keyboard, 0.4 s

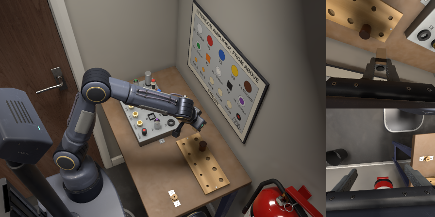R 87 1002 214, 0 100 1, -41 -1 91, 110. L 139 1068 725, 31 90 32, -71 0 70, 23. Camera 1224, 0 80 60, 100 0 0

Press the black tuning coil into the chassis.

L> a81 r20 w48 e6 x23
